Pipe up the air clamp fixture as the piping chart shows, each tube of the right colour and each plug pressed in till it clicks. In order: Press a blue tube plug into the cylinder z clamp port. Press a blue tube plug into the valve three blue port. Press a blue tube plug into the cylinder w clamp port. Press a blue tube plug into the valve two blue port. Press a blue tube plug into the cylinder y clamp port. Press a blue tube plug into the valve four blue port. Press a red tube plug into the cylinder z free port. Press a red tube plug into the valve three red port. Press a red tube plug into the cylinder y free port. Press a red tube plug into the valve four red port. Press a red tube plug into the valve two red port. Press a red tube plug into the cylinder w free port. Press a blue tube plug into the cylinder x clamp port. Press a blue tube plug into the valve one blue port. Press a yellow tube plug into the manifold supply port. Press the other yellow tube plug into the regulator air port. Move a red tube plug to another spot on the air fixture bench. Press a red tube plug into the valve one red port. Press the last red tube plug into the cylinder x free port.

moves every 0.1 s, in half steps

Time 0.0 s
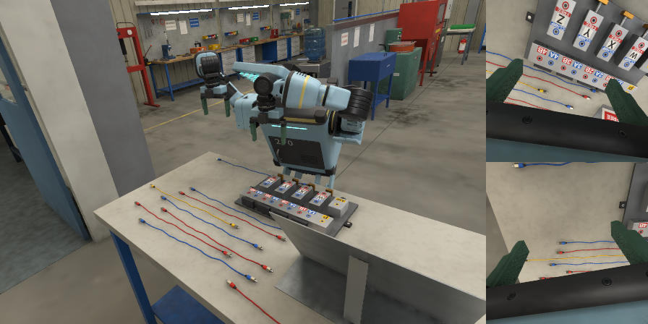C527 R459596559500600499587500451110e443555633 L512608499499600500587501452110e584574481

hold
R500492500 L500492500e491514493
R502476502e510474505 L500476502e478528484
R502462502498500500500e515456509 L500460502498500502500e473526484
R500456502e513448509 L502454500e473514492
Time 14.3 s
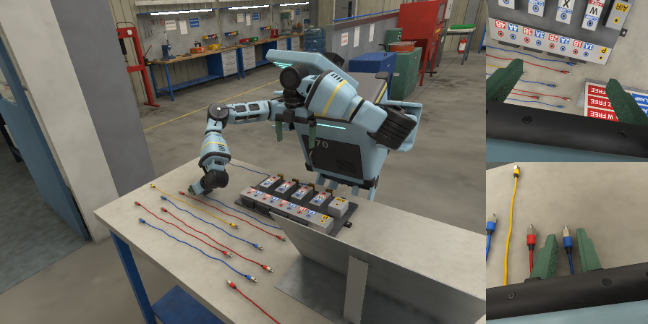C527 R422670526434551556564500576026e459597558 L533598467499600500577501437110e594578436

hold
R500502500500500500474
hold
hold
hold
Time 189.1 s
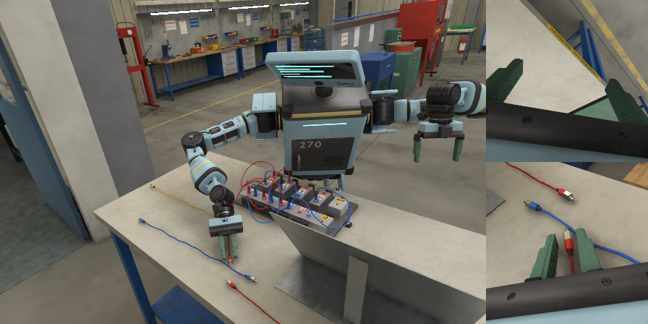C527 R473668413512550414401500486025e434618527 L649623463498598480599500490110e713594511

R500510500
R500506500
hold
hold
R500502500500500500474
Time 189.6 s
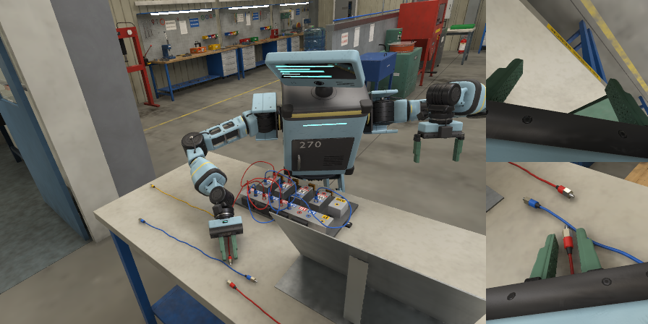C527 R473669414513550414401500485025e434619527 L649623463498598480599500490110e713594511

hold
hold
hold
hold
hold
R502482504
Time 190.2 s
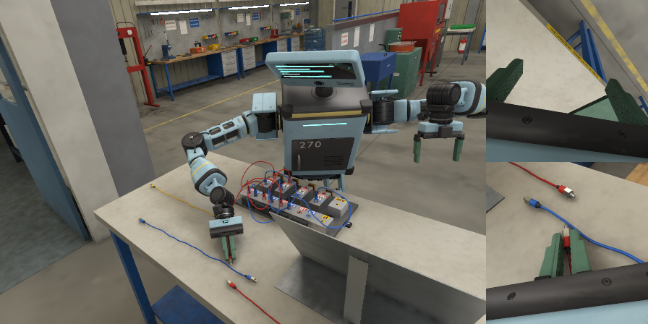C527 R473669414513550414401500485010e434619527 L649623463498598480599500490110e713594511

R508460505502502500500
R515436507512504499500
R519428510526504500500
R525414514532504499500e504440478
R530408517534504499500e506442477
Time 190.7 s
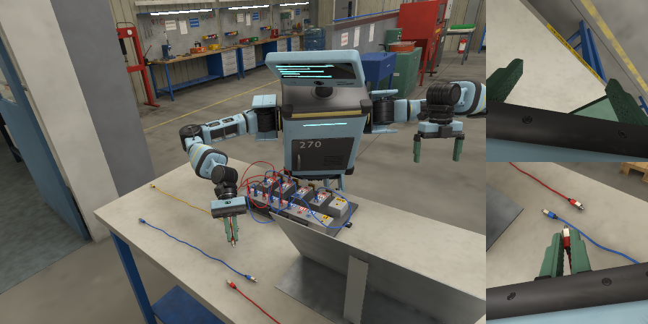C527 R478650417510564424401503489010e433609526 L649623463498598480599500490110e713594511

R534402521534506499500e510446473
R540408525534506499500e515450467
R549412532534504499500e522452458
R558420537532504499500e525450460
R568436544532506499500
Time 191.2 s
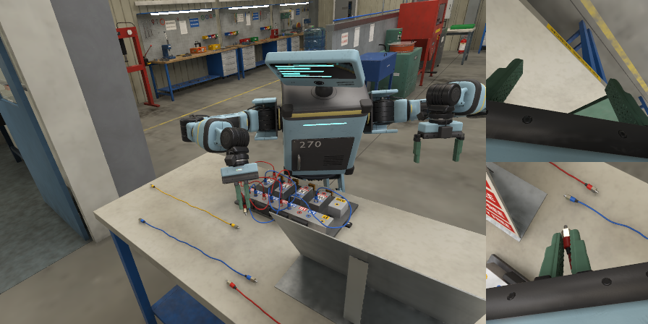C527 R490627426508584446400506494010e438595517 L649623463498598480599500490110e713594511

R575446550534506499500
R581462555534506499500
R585470557534506497500
R588480558534506497500
R588486558532506499500e550466453
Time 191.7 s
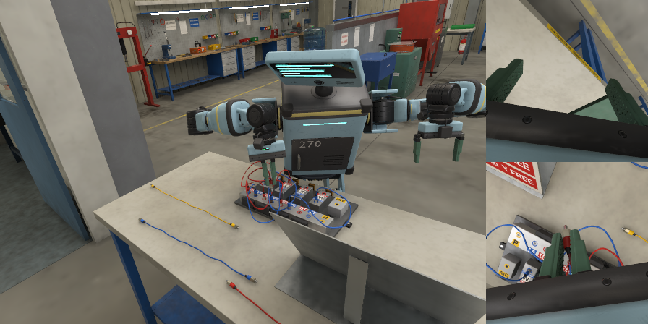C527 R512618442506596474400507502010e449585504 L649623463498598480599500490110e713594512

R588492560532506499500e550468457
R588498562534506499500e550478457
R590500562534504497500e554482457
R588504560532504497500
R586504561532506499500
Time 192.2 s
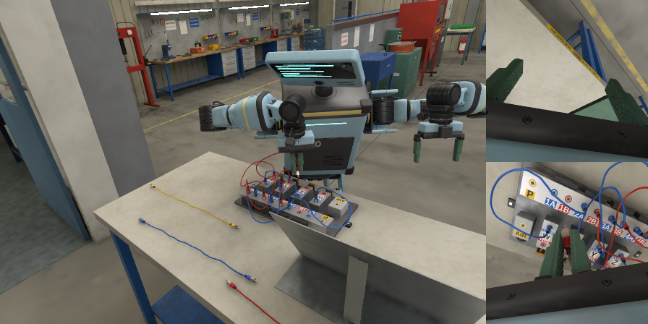C527 R536618459506600504401506508010e463578493 L649623463498598480599500490110e713594511

R588506562532506499500
R588510562532504499500
R586514561534504497500
R584524561534506497500
R575540556532506499500
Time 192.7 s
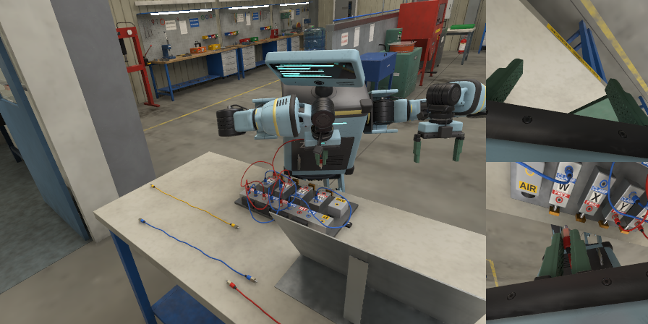C527 R558623476507594534401502514010e480580483 L649623463498598480599500490110e713594511

R547568536532506499500
R517590515530506497500e510562481
R500586502518504496500
R498564500506500499500
R500546500
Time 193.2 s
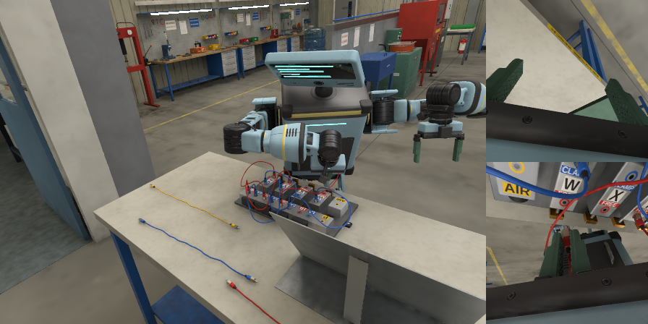C527 R562642480508586550402500517010e484593478 L649623463498598480599500490110e713594511

R500538500
R498530500
R498522500
R500512500
hold
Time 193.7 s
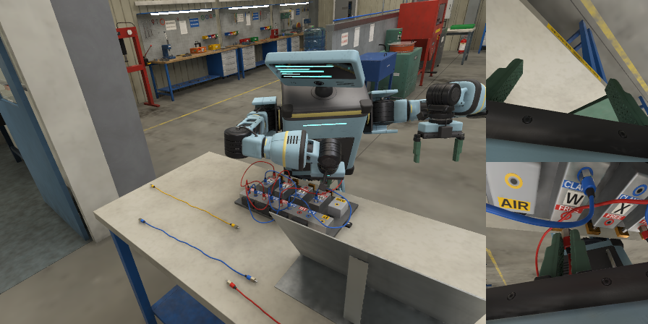C527 R562649480508587549402500517010e484597477 L649623463498598480599500490110e713594511

hold
hold
R491502513506500497500
R484504525512500497500
R488502521
R497500506
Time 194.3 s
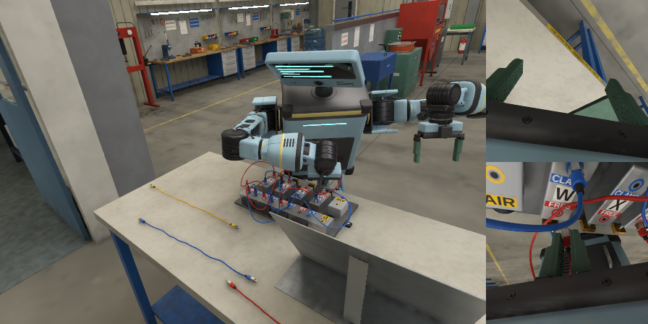C527 R560649483510584554402500517010e482599478 L649623463498598480599500490110e713594511

R500508500
R500518500
R500520500
R500514500
R505508492
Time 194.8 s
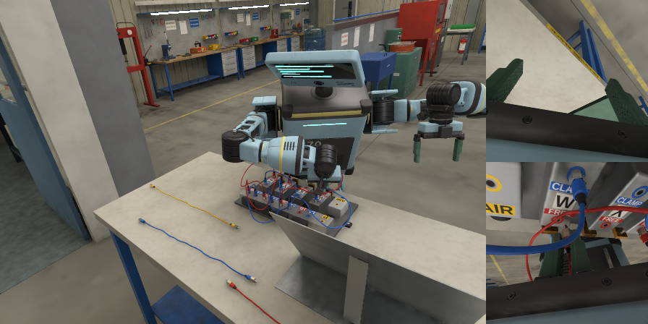C527 R560652483509584554401500517010e482601478 L649623463498598480599500490110e713594511

R512502481
R514500477
R512500479
R507500487
hold
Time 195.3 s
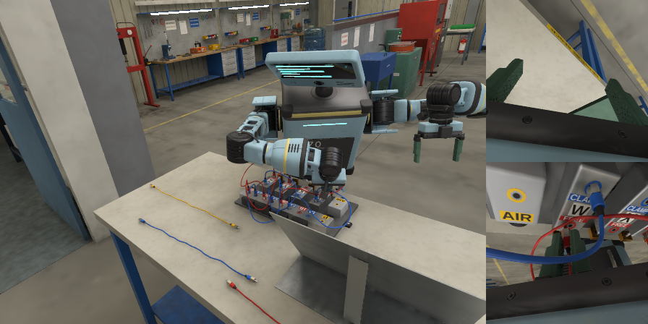C527 R563653479509584554401500517010e486601477 L649623463498598480599500490110e713594511

R498500504
R495500510
R493500511
R495500507
R498500504
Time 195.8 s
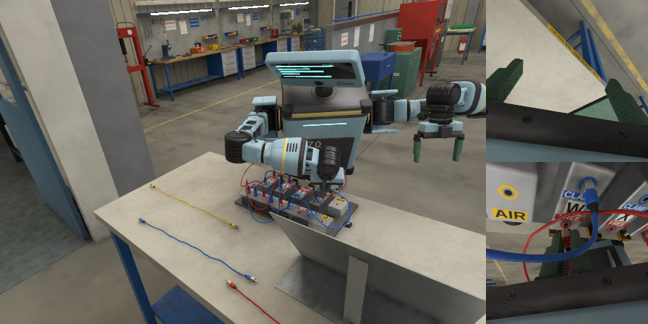C527 R562653480510584554402500517010e484601477 L649623463498598480599500490110e713594511

R500502502
R500508500
R500516500
R500520502
R500524502
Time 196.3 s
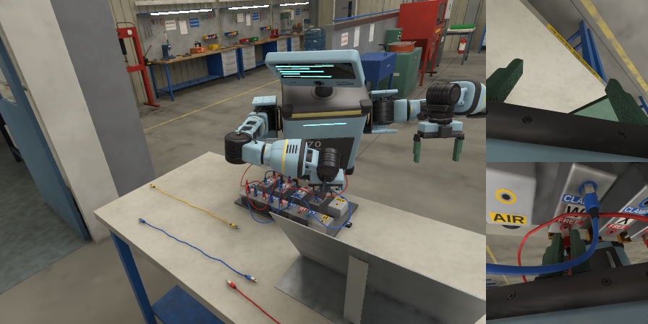C527 R562654480510584554401500517010e484602477 L649623463498598480599500490110e713594511

R500528502
R500528502
hold
hold
hold
R500512500
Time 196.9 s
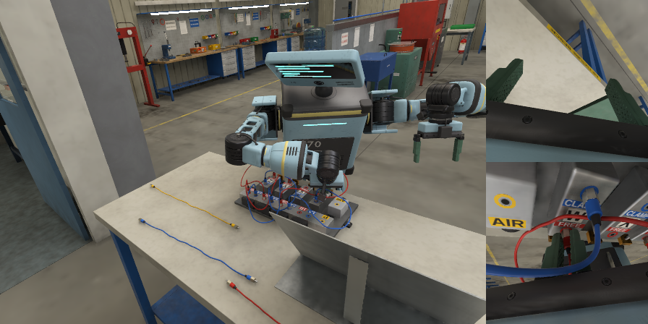C527 R562656480510583555401500517010e484603477 L649623464498598480599500490110e713594511

R500500500500500500500
R500496500
R500496500500500498500
hold
hold
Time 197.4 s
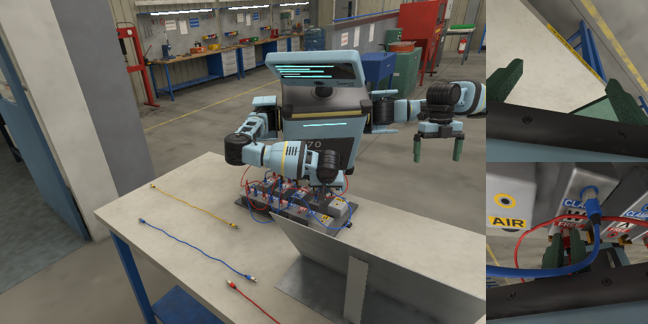C527 R562656480510583554401501517010e484603477 L649623463498598480599500490110e713594511

hold
R502498500500500500513
R500500500
hold
hold
hold
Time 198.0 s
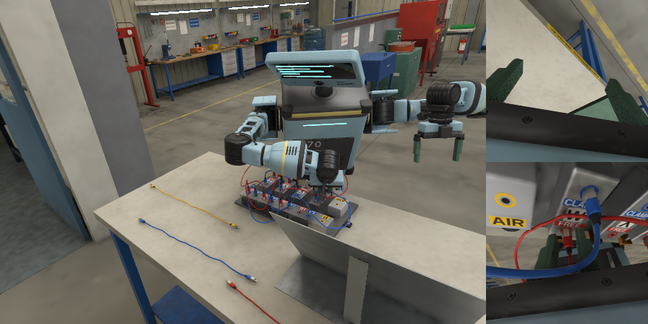C527 R562655480510583554401501517023e484603477 L649623463498598480599500490110e713594511

hold
hold
R499488492
R496474482
R496460474
R495452468
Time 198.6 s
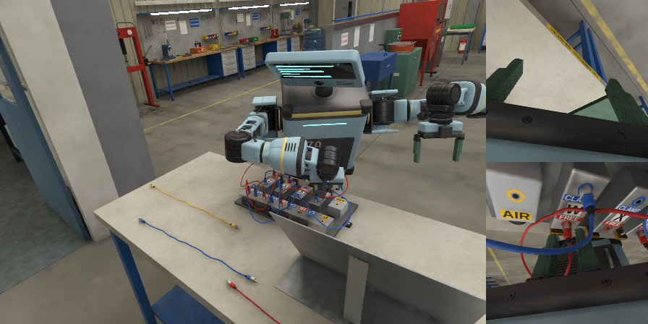C527 R561649476510583554401501517023e484601477 L649623463498598480599500490110e713594511

R493444463
R490438459
R490434457
R490434455498500498500
R486428451487492493500
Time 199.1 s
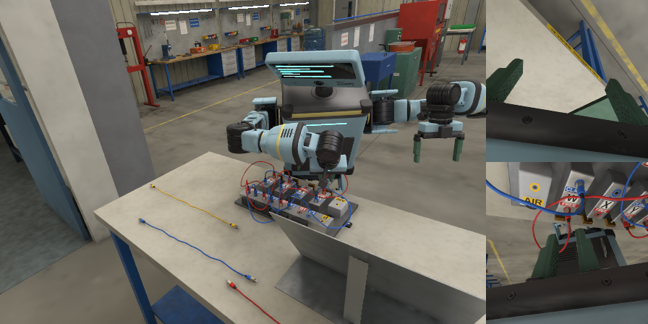C527 R559632465511584553401503516023e487593477 L649623463498598480599500490110e713594511

R475426446477486490523
R451440448471484489500
R426462454471484489500e444472527
R410480462471482489500
R404490464471482487500
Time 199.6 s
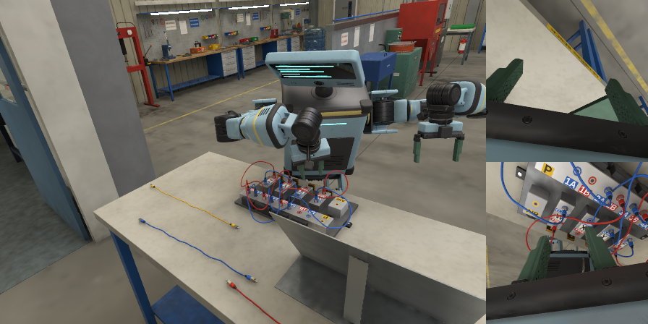C527 R541620452515594531401516498046e478585482 L649623463498598480599500490110e713594511

R403494466471484487500
R405498466471484489500
R406498460469482489500
R410498454469482487500
R413500447471484487500
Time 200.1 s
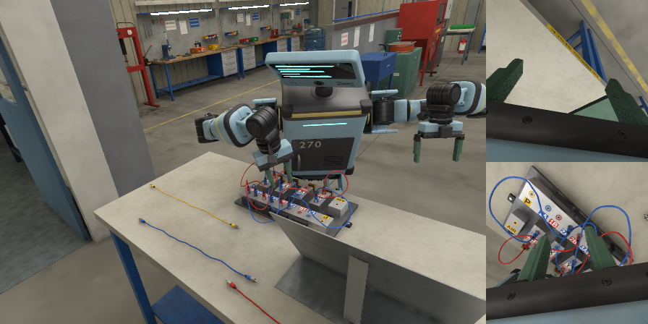C527 R516619441524597507406525476046e458589493 L649623463498598480599500490110e713594511

R416500441471484489500
R422500435471484489500
R426498430469482487500
R429500426469482487500e489514509
R431498424469484489500e496508502
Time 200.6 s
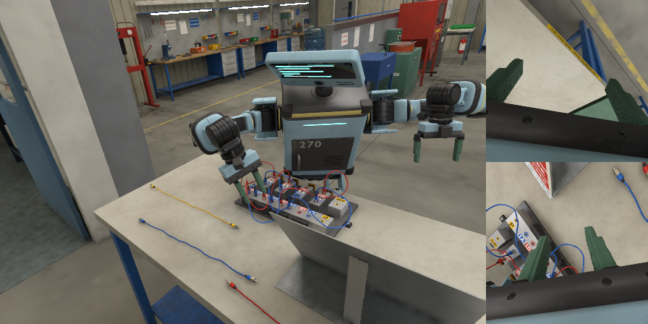C527 R496618422537592486415527455046e452593498 L649623463498598480599500490110e713594511

R435500421471484489500
R441500421471484489500
R455498418469484489500
R469504418469484489500
R493536442471484487500
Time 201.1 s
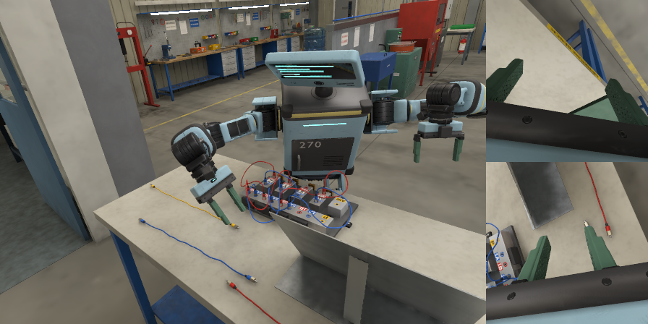C527 R484619400551580469427521435046e458596492 L649623463498598480599500490110e713594511

R513576471471482487500
R515596489469482489500
R508598497469484487500
R506598499471484487500
R504596502471482487500
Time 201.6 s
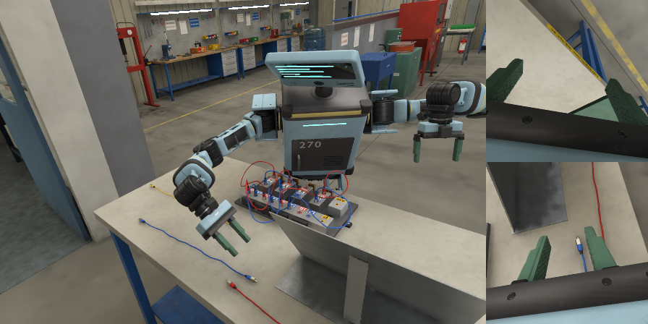C527 R486645398566563459441510420046e453616497 L649623463498598480599500490110e713594511

R504584502471482487500
R502572502471484487500
R502556502481490492500
R500542500
R502524500
